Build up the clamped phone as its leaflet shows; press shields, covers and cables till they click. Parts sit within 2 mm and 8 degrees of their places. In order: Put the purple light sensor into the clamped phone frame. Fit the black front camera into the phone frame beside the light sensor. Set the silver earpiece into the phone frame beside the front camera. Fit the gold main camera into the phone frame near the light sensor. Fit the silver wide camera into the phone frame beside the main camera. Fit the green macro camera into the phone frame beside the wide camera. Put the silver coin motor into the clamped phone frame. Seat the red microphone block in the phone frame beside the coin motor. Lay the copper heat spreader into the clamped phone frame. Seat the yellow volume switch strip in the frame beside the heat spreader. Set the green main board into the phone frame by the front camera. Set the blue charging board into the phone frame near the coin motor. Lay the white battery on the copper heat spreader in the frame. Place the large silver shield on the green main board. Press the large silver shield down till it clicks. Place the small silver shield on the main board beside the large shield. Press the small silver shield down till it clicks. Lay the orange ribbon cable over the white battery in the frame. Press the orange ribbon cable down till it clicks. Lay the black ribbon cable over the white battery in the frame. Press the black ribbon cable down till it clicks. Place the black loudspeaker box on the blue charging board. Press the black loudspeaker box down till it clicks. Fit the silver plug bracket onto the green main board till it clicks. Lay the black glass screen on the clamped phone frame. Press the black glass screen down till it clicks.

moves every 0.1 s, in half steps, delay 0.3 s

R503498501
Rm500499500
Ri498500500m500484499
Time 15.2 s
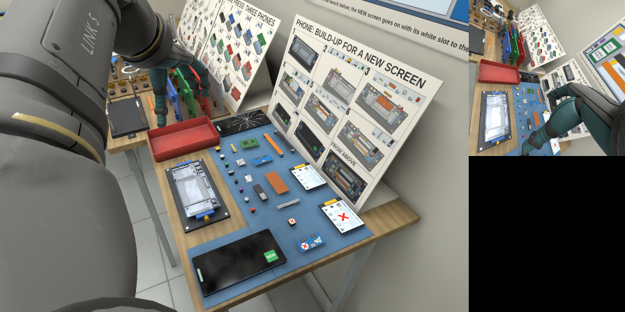C542 R477557345500600500548500588081t513490603i518589604m503590605e488530248

Ri496500500m500463488
Ri496500500m501452468
Ri497500500m502463463
Rm502483472
hold
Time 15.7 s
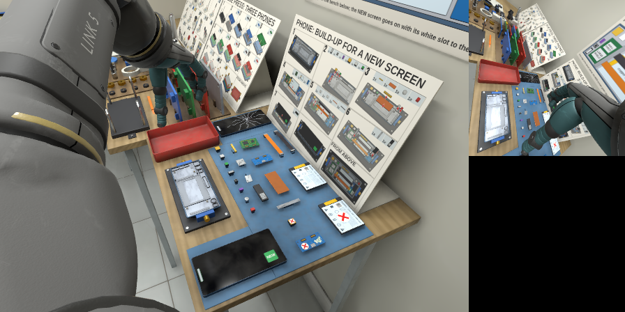C542 R477557345500600500548500588065t513490603i514589604m504546586e488530248

Rm500498494
Rm500499495
B496503500
B487510500
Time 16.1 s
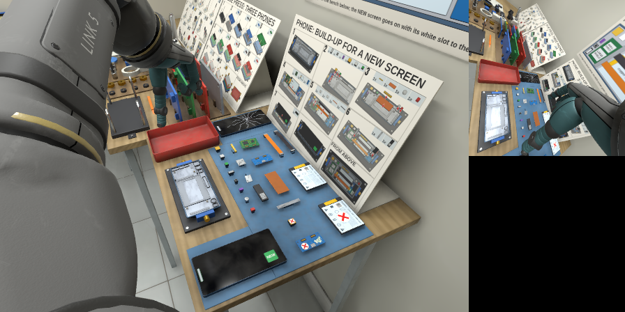C542 R477557345500600500548500588061t513490603i513589604m505537566e488530248

B474520500
B462530500
B454536500
B452537500
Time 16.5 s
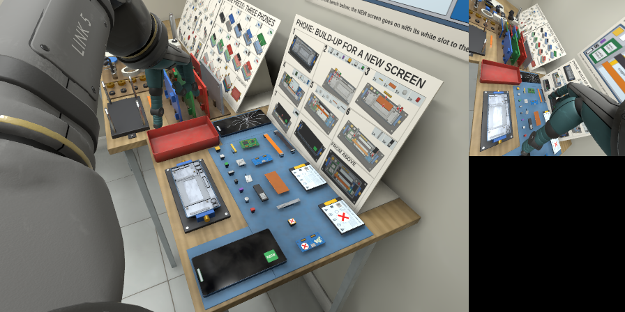C542 R472557343500600500548500588060t513489603i513589604m505536562e482530245

R502500499 B455534500
B463529500
B474521500
B487510500
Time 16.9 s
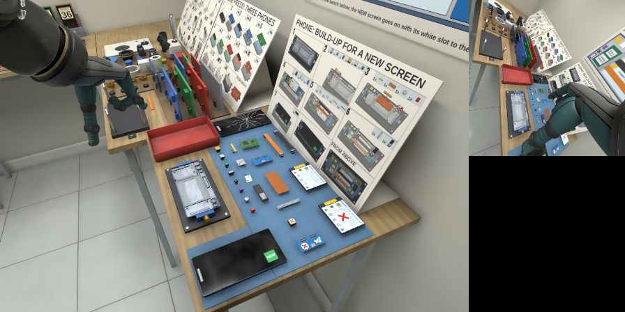C542 R450557334500600500548500588060t513489603i513589604m505536562e461530236

B496506497
B498510491
B495520483
B492530476
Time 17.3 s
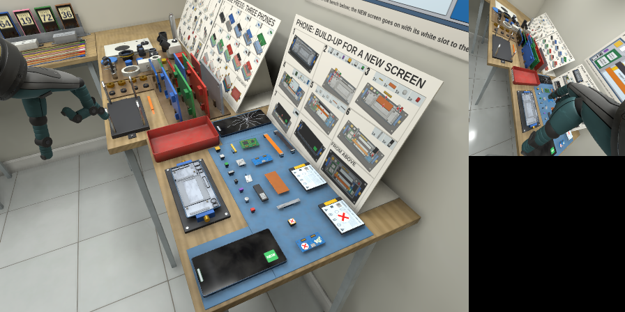C542 R443557330500600500548500588060t513489603i513589604m505536562e453530233

B490539468
B489547462
B488554456
B487560451
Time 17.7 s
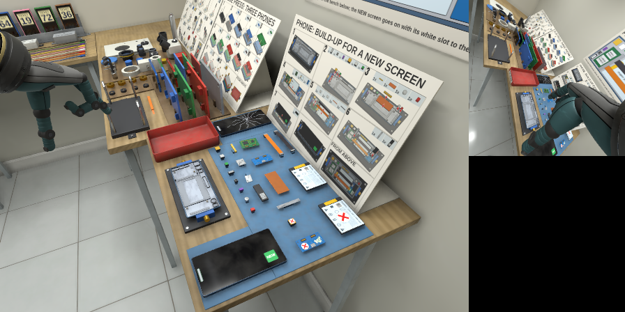C542 R440557336500600500553500585060t513489603i513589604m505536562e444530238

B486565446
B485569443
B484572440
B484574439
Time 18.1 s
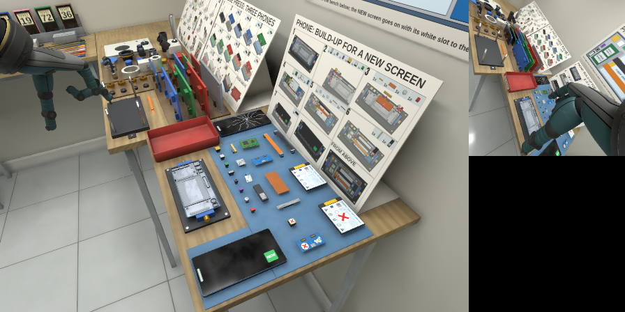C542 R435557351500600500565500576060t513489603i513589604m505536562e427530251

B484575438
B484575439
B484573440
B485569443
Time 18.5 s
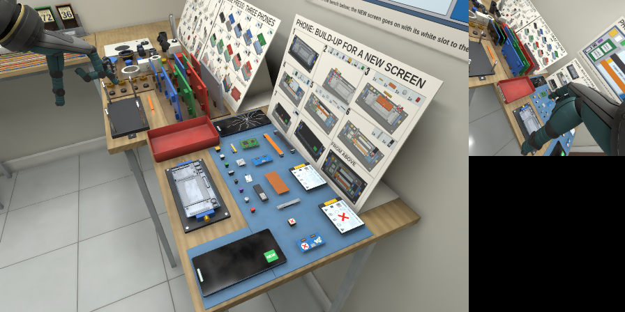C542 R433557366500600500576500565060t513489603i513589604m505536562e408530271

B486564447
B487559451
B487553456
B489546462
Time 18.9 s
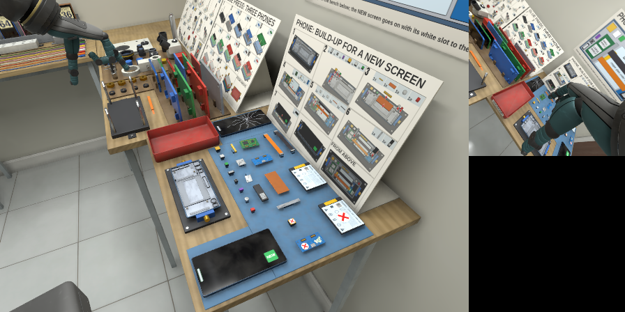C542 R433557382500600500585500552060t513489603i513589604m505536562e394530292

B491538469
B493529476
B495520483
B497511491
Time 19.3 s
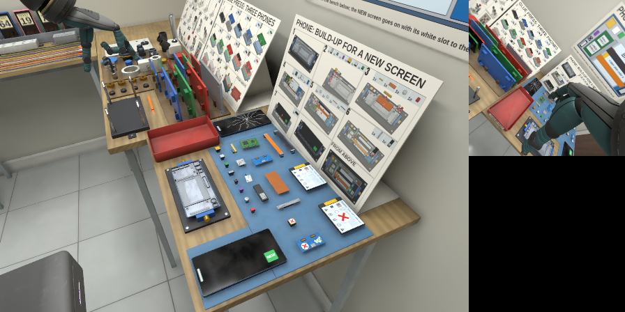C542 R434557393500600500590500543060t513489603i513589604m505536562e385530308

hold
hold
hold
R502506499
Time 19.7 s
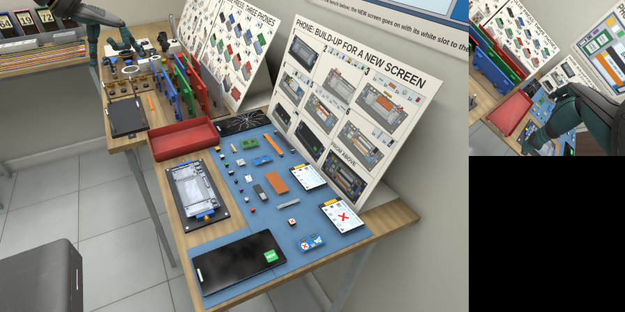C542 R435557396500600500592500540060t513489603i513589604m505536562e383530313

R502518499e501520502
R502532499e501534502
R502538499e503544501
R502530499e501534502
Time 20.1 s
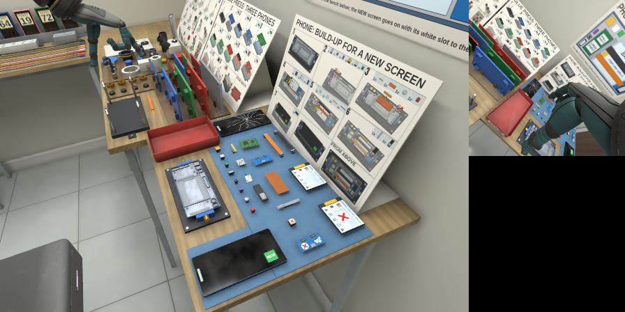C542 R435558396500600500592500540060t513489603i513589604m505536562e383531313

hold
hold
hold
hold
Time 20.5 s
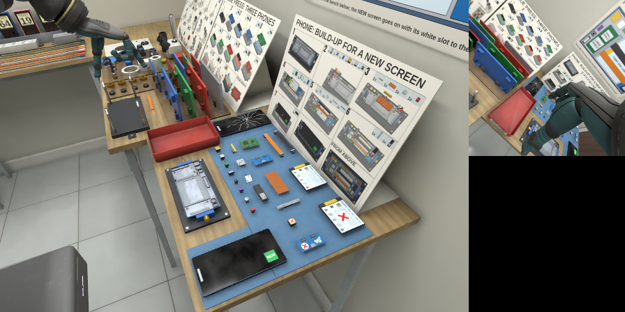C542 R435564396500600500592500540060t513489603i513589604m505536562e383537313

hold
R509500499t500504501i500496501
R518500498500498500500t500508501i499491500
R542504494500496500500t500511496i500488494
R566506491500492500500t500513490i500486488
R588508486500490500500t500512487i500489487
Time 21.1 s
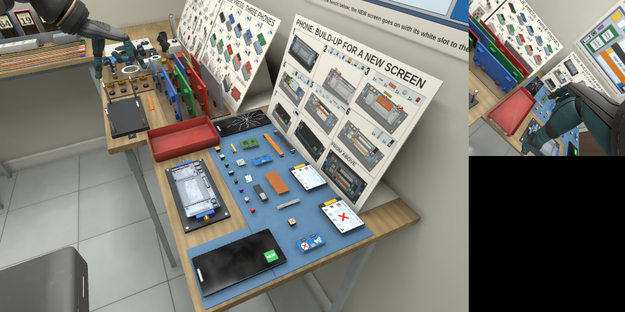C542 R436564396500600500592500540055t513493604i513584605m505536562e384537313

R601510480500488500500t500510489i500490492
R607510474500488500500t501511494i501490497
R608510468501486502500t501511497i501490499
R606510462500486500500t501511499i502488500
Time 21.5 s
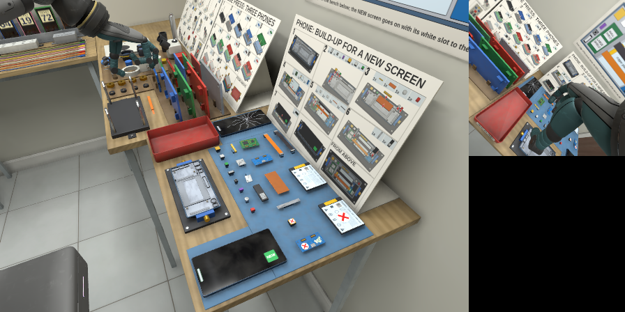C542 R449565394500600500589500545031t513508593i513568592m505536562e388535313

R601512458502486499500t501509500i501495500
R595512452502488499500i501495500
R593510449502488499500t500504500i500496500
R590510444500488500500t500501500i500499500
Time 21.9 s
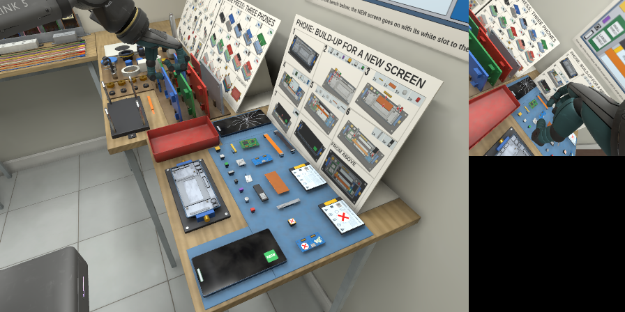C542 R469568387500600500585500553012t514522591i515556592m505536562e396531313

R587510439500486500500t500501498i501493497m500500499
R580512436500486500500t500499500i500499500m500501500
R577510431500486500500t500502500i500499500
R573512429500488500500t501509497i501493497m500500499
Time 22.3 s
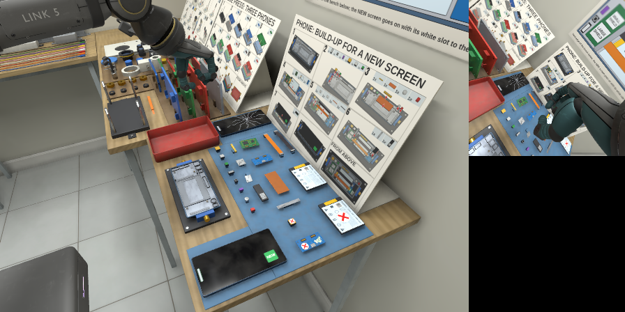C542 R485570377500600500580500560007t514524590i515551590m505536562e404527310

R568510425500488500500t500501500i500501500m500500501
R563510421500488500500t500503499i500497499m500499500
R559510419500486500500t500498502i499505502m500500501
R555512416500486500500t500499501
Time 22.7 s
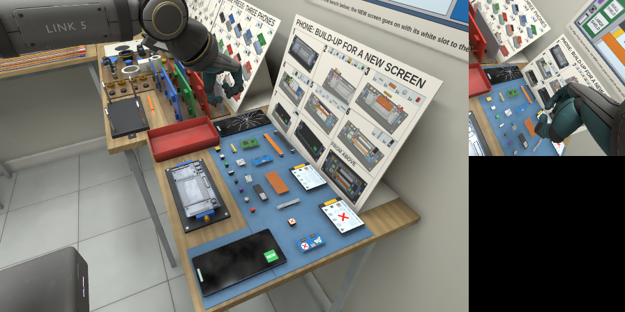C542 R496572366500600500576500565000t515529589i516547589m505537561e412523305

R550512415500486500500
R543512412500488500500
R538510408500488500500
R533510407500488500500
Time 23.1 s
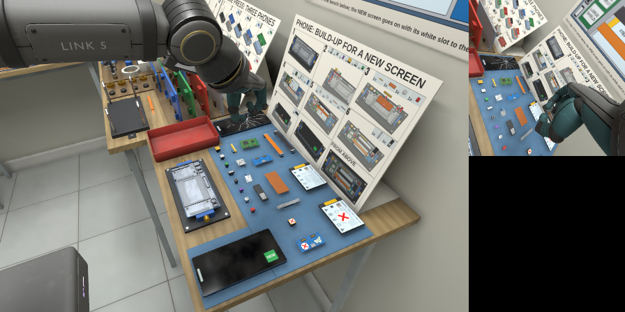C542 R506574350500600500569500572004t515527590i515552591m505536562e418521299

R528510408500488500500e523488461
R524510415500488500500e520490465
R518508424500490500500e516492470
R511506447500492500500
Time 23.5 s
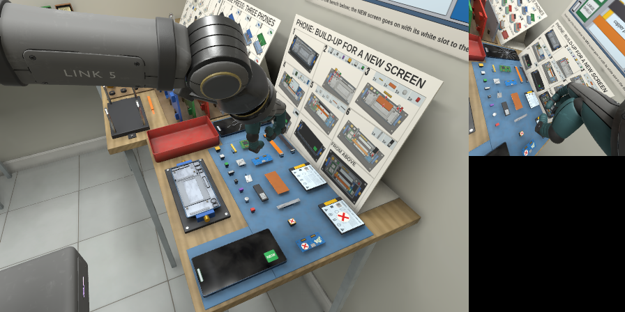C542 R511576336501600500565500576005t515527590i515552591m505537562e422518293

R505504468
R503502486
hold
hold
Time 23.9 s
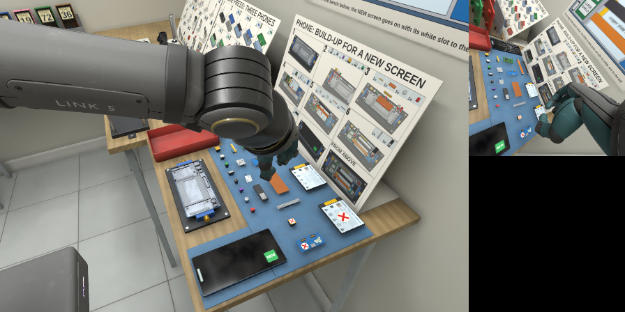C542 R513577326501600500560499580005t515527590i515552591m505537562e424517289

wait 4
R499504503
R495512508498504501500
R489532524498514501500
R480554539500524500500
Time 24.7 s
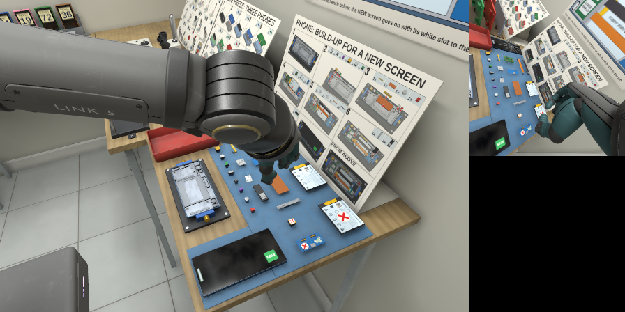C542 R513577325501600500561499580005t515527590i515552591m505537562e424517289

R473580558500532500500
R466596569500538500500
R465606578500542500500
R461608580500546500500
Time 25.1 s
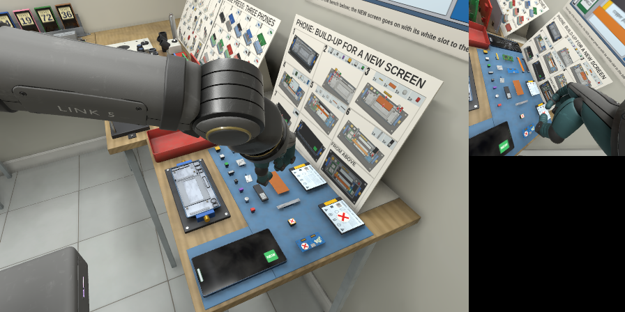C542 R511584330500600500568500574005t515527590i515552591m505537562e421518292

R463608579500546500500
R462606577500544500500
R468594568502538499500
R472580556502532499500
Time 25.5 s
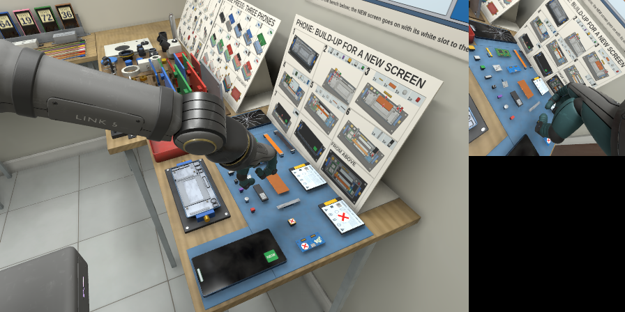C542 R505602343500600499584501554005t515527590i515552591m505537562e416524306

R482554538502524499500
R488532522500514500500
R497512509
hold
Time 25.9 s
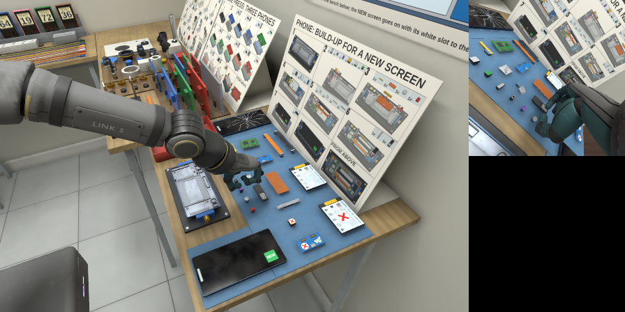C542 R499618355500600500594500534005t515527590i515552591m505537562e409538320

hold
hold
hold
hold
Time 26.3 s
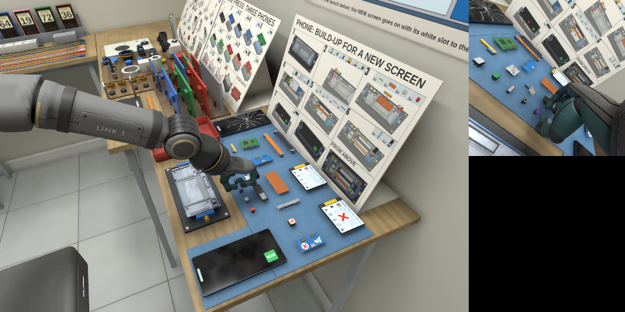C542 R498621357500600500595500530005t515527590i515552591m505537562e408540322

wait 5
R503502501
R503506505
R505512508
R505518511
R503516508
R502512503
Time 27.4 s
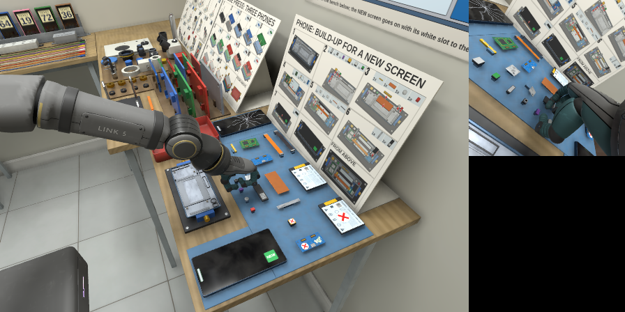C542 R499622358500600500595500530005t515527590i515552591m505537562e408541323

hold
hold
hold
hold
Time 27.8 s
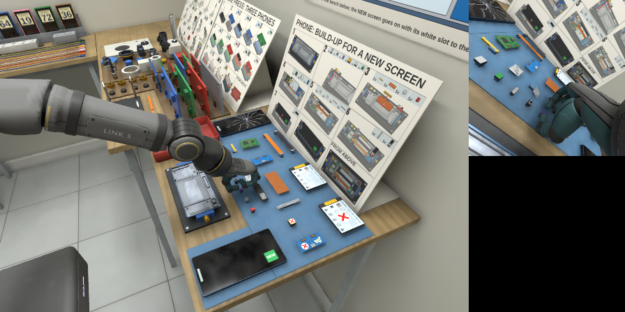C542 R499624359500600500595500530005t515527590i515552591m505537562e409543324

hold
Rt500504500i501496500
hold
Rt500502500i500497500
Rt500502499i500499499m500500499
Rt500501500i500498500m499500500
Rt500499500i500499500m499500500
